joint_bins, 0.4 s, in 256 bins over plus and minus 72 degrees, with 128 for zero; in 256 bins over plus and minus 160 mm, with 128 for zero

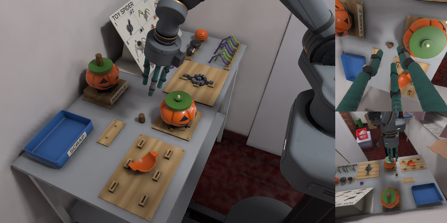R joints 64 -83 38 92 -19 43 -127, 587 -14 178, 25 0 -97, -62 -77 -16, 43. Torso joints 801. Base. Camera 257 576 757, 29 -63 -72, -91 -42 0

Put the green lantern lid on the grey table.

129 133 123 138 134 145 115 85 128 128 128 128
